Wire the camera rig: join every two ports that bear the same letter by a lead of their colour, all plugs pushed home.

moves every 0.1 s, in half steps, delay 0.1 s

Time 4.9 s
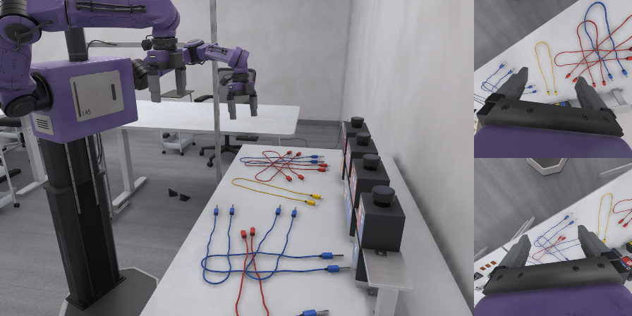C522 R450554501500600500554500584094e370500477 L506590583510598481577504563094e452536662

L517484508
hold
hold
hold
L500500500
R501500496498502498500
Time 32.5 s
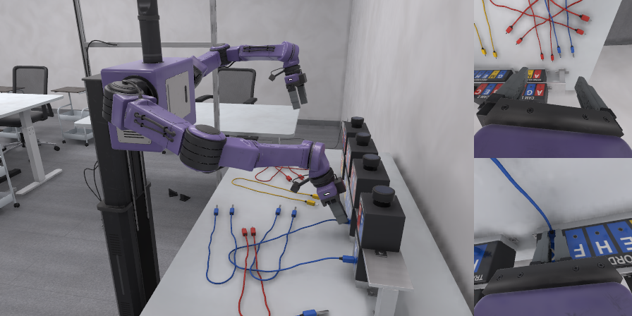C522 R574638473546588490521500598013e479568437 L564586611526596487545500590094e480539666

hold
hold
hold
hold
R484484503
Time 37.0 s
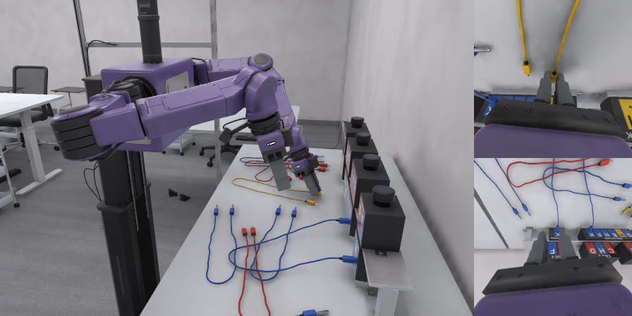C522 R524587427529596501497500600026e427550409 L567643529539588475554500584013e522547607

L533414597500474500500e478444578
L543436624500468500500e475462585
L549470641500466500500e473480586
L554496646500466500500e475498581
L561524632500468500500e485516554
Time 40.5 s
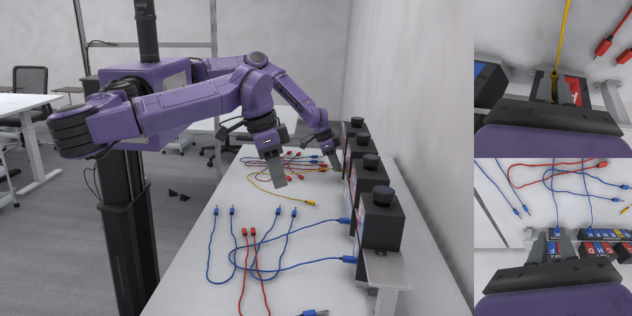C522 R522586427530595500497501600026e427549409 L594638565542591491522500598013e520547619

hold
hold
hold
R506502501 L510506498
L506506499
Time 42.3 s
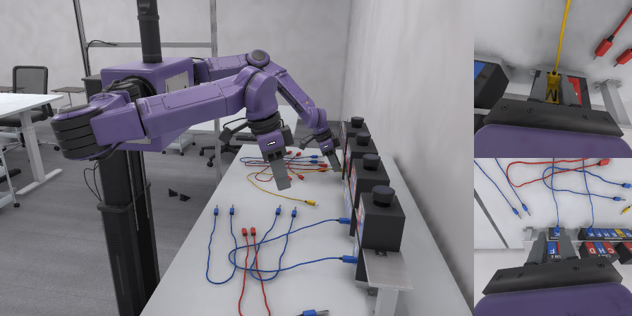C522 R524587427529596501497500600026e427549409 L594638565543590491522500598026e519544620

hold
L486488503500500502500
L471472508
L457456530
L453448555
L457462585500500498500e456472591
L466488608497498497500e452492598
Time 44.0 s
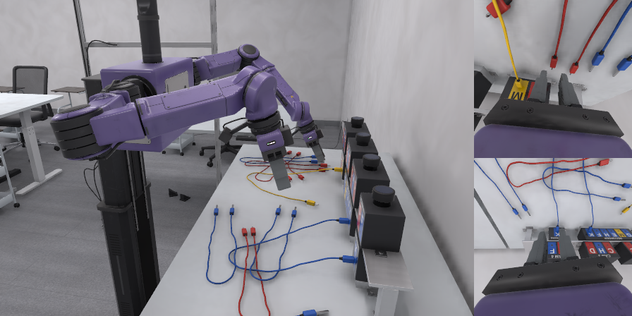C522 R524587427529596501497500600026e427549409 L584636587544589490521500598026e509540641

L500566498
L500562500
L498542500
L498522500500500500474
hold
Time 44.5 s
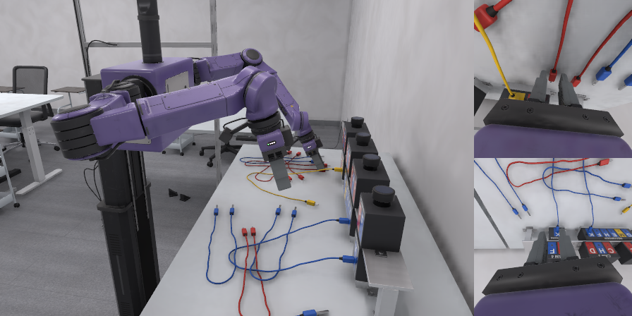C522 R524587427529596501497500600026e427549409 L584647587545589490521500598026e512545637

hold
hold
L500498500
L500480500
L500456498
L499426486e485470517
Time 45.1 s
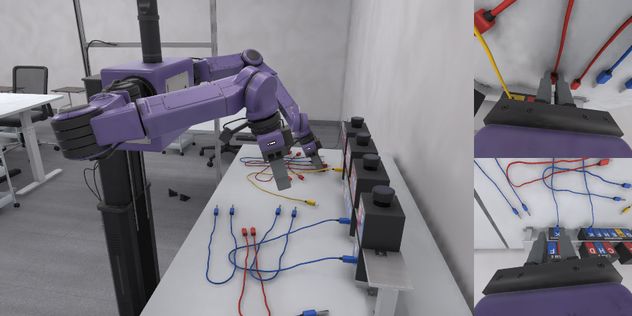C522 R524587427529596501497500600026e427549409 L584647587545589490521500598013e512545637

L498414472
L511440457
L528478449
L542512456
L545524470500500498500
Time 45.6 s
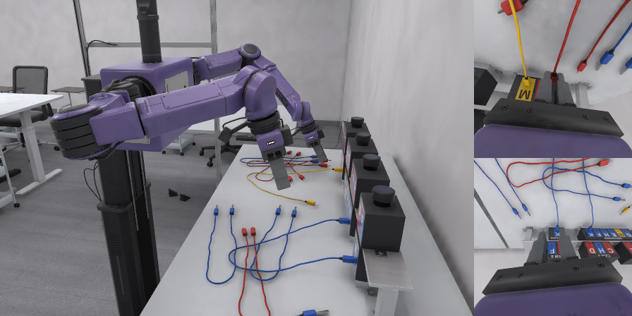C522 R523586427529596501497500600026e427549409 L585635581545589490521500598013e512540637

L532520485
hold
hold
hold
hold
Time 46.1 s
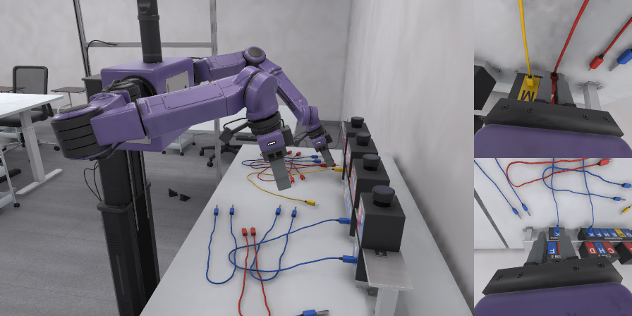C522 R524587427529596501497500600026e427549409 L591638577546588490521500598013e515542631

hold
hold
hold
L500500500500502502500
L502500498501502504500
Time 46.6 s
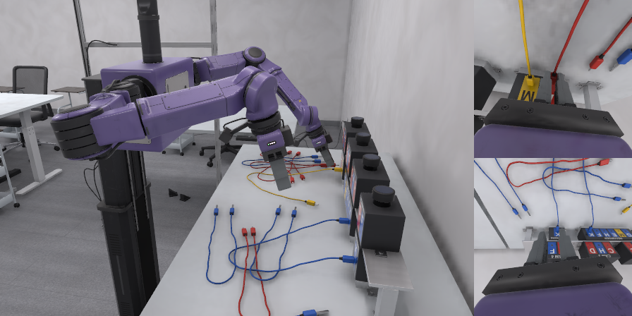C522 R524587427529596501497500600026e427549409 L591638577546588490521500598013e515542631

L507500496
L512500497
L514500497
L514498497
L514498497
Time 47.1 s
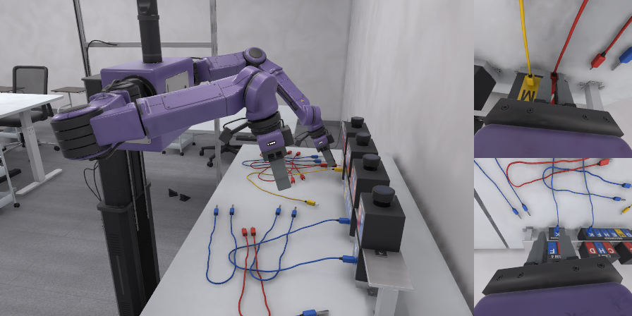C522 R524587427529596501497500600026e427549409 L592638577544589490522500598013e516543629

L514498497
L516500497
L518500496
L518500496
L520500496
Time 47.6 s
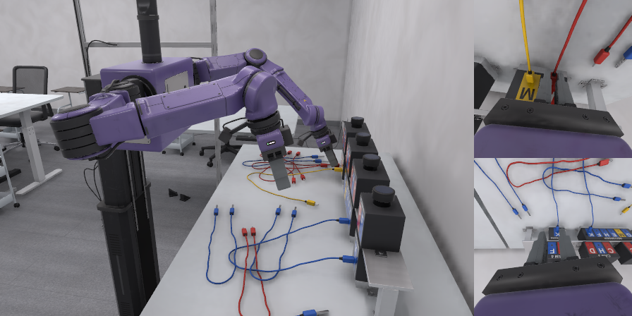C522 R523586427529596501497500600026e427549409 L595638576544589490522500598013e517544627

L522500495
L523500495
L525500493
L527500494
L531500493
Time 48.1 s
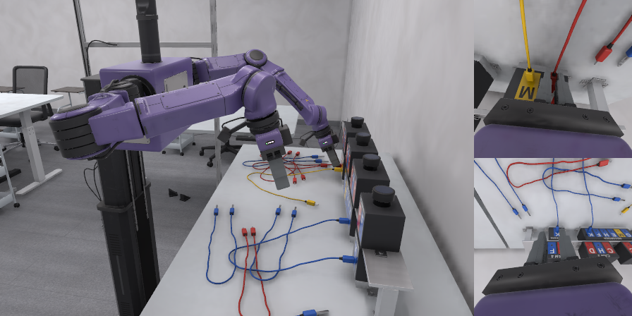C522 R523586427530596501497500600026e427549409 L596638576543590490522500598013e517545626

R507504496 L537500492
R510506498 L508506498500500502500 B500500500
R512506497 L508508498500500500500
hold
hold
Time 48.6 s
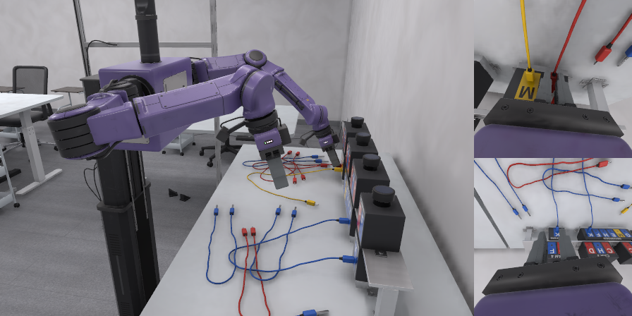C522 R523586427530596501497500600026e427549409 L596638576542590491522500598013e518545625

hold
hold
hold
L502508500
L496506501
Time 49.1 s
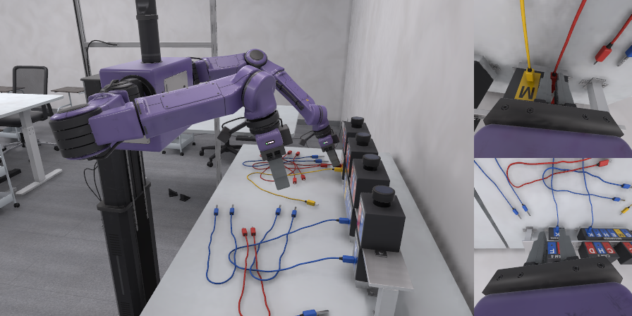C522 R523586427530596501497500600026e427549409 L596638576542590491522500598013e518545625

hold
L494506501
hold
hold
hold
L500500500500500500500
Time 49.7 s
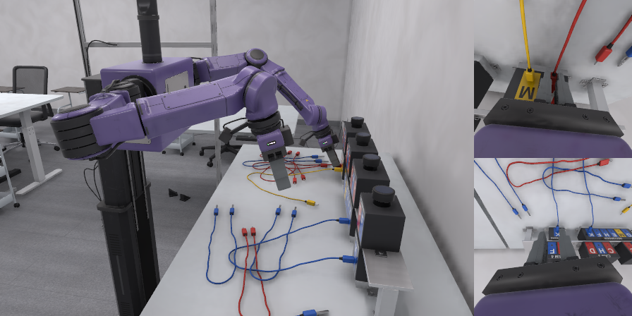C522 R524587427529596501497500600026e427549409 L596638576543590490522500598013e517544626

hold
hold
hold
L500500500500500500513
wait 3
L492494502500500502500
L477478505
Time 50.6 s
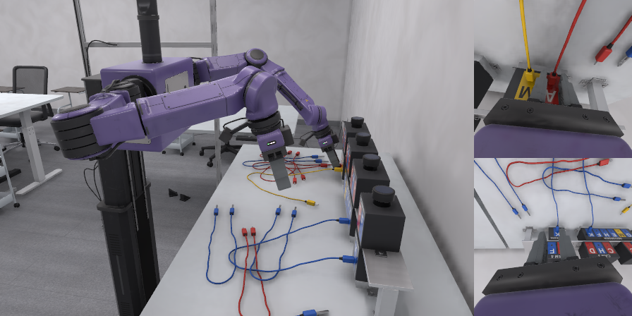C522 R524587427529596501497500600026e427549409 L596638576543590490522500598026e517544626

L463462520500498502500
L455450547500494500500
L458452579500488500500e452462580
L468466609500484498500e446480589
L479486629500482498500e442496590
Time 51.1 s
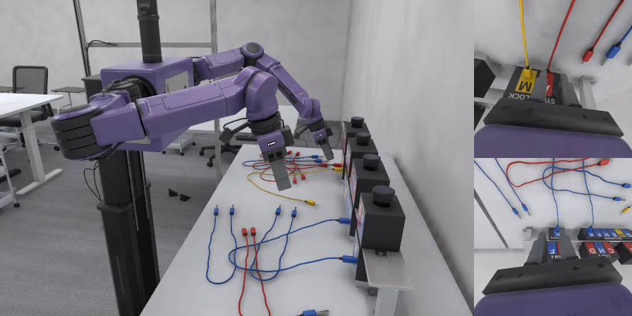C522 R524587427529596501497500600026e427549409 L590631582543590492519500598026e513537634

L485506638500480498500e444508582
L488524625500482498500e453516565
L490540594500486498500e472522541
L493546561
L497534531
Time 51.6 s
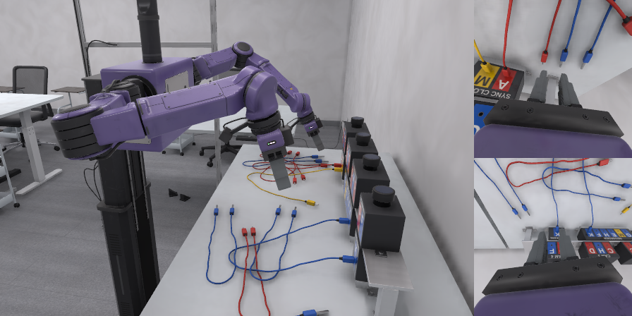C522 R524587427529596501497500600026e427549409 L586632607545589496507500600026e503539649

hold
hold
hold
hold
L500526498
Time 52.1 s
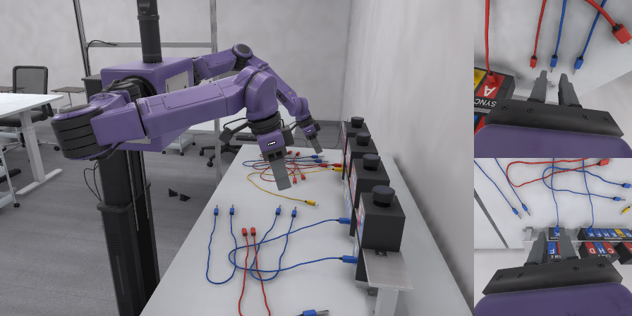C522 R524587427529596501497500600026e427549409 L586636611546589497505500600026e502541650

L500550498
L500566498
L500562498
L500544500500500498500
L498522500500500498474
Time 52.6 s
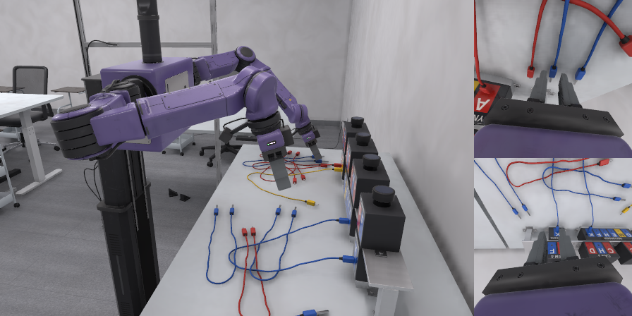C522 R524587427529596501497500600026e427549409 L586645611545589498505500600026e505544647

hold
L500500500
hold
L500496498
L500472498
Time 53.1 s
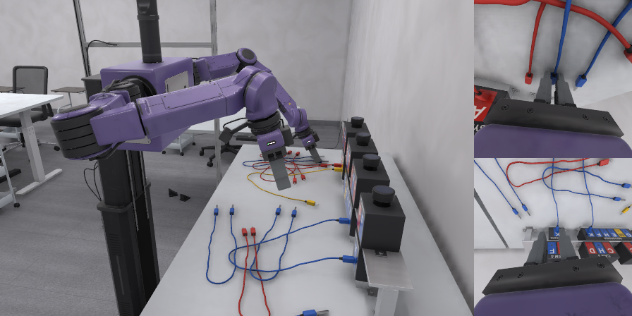C522 R524587427529596501497500600026e427549409 L586648611546589497505500600013e506545646

L498446490e481480518
L492420461500502500500
L484412426500506500500
L477416392
L473430373502508500500e520460461
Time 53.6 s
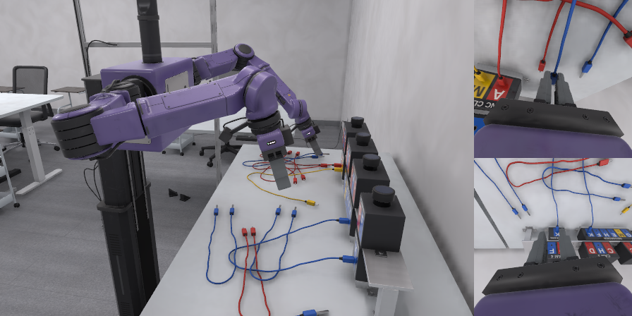C522 R524586427529596501497500600026e427549409 L584636604546588496507500600013e504540648

L470448359502508500500e531464444
L466464352500510500500e537472433
L465480348500510500500e542476419
L463492348498510500500e544486409
L463500346500510500500e543490397
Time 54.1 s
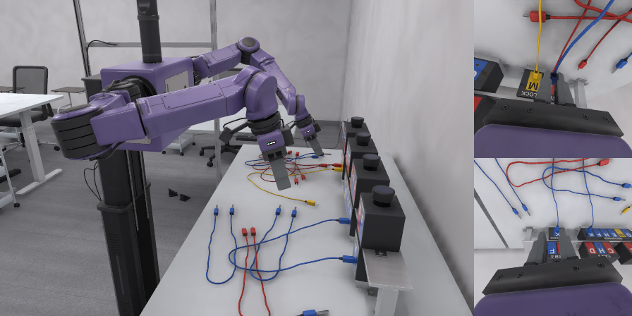C522 R524587427529596501497500600026e427549409 L579627578546588495512499599013e510533637

L463506346498508500500e539498394
L465514346500508500500e535506388
L468524349498508500500e531518385
L482540361498508498500e528534382
L500550377498508498500e522548391
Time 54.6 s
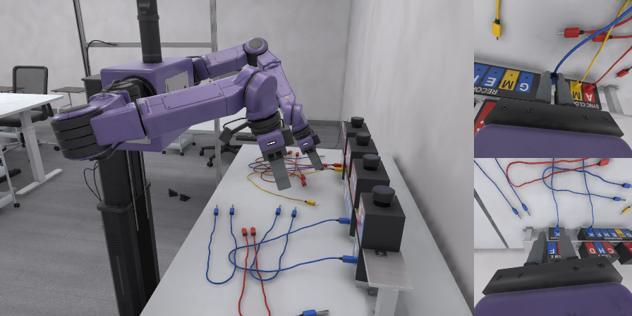C522 R524587427529596501497500600026e427549409 L571629544546589492518499598013e518533615

L524552411e515554417
L538546447e510554443
L534530476
L521514493
hold
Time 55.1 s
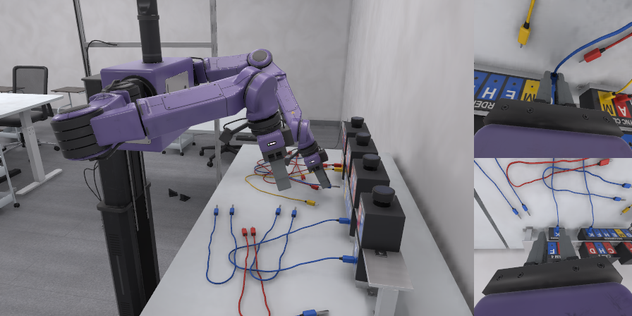C522 R524587427529596501497500600026e427549409 L576638529546588490521500598013e521542598

hold
hold
hold
hold
hold
L502500500500500498500
